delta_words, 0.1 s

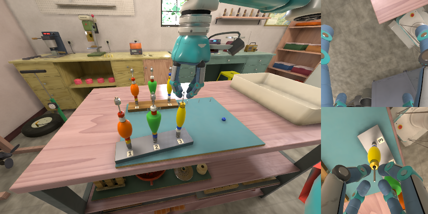R 66 129 261, 0 100 -1, -84 0 -54, 19, tips 0 -16 124, 16 0 124, 0 16 124, -17 0 123. L -429 -63 117, 0 100 0, 85 0 53, 126, tips 0 73 123, 73 0 123, 0 -73 123, -73 0 123. Base. Head -32 34. Camera 340, 0 57 82, 100 0 0

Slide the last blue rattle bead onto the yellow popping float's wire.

R right 11 up 22 away 6 tipaway 0 open 13t500494499i506500499m500507499r495500501 L right 0 B500500500 E500500
